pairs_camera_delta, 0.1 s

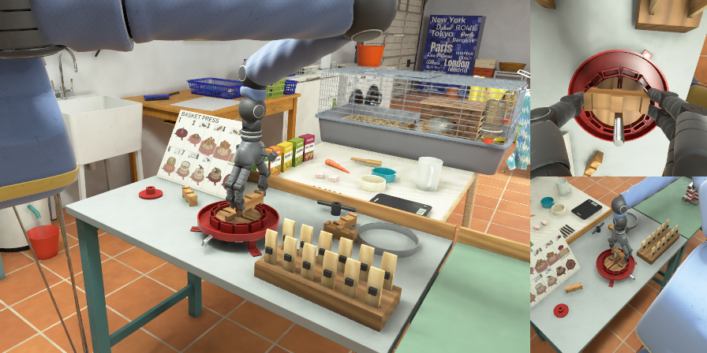R -46 61 1234, -4 94 34, -58 26 -77, 99, tips 0 -64 176, 15 57 178, -15 57 178. Base. Camera 1415, 4 -94 -34

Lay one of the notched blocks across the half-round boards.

position x=-8 y=+4 z=+4 rotation rx=-0.4 ry=-0.4 rz=-0.6 grip=-15 thumb thumb_x=+0 thumb_y=+3 thumb_z=+0 index index_x=+0 index_y=-1 index_z=+0 middle middle_x=+0 middle_y=-3 middle_z=+0 | base forward=+0 left=+0 turn_left=+0.0
